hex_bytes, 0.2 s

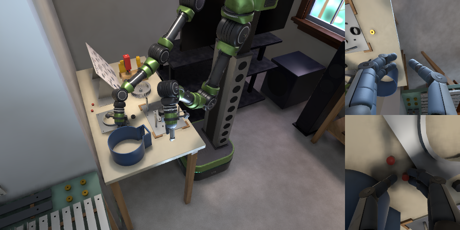R -298 1050 904, 0 100 0, 10 0 100, 21, tips 0 -20 146, 12 19 147, -12 19 147. L -4 838 696, 0 100 0, 16 0 -99, 25, tips 0 22 146, 12 -20 147, -12 -20 147. Base. Camera 1867, 0 71 70, 100 -1 0

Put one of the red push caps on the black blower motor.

800800800800800800E908008218008007D87FF8007DA8007FB801802800800800CD1800800800800800800800800800800800800
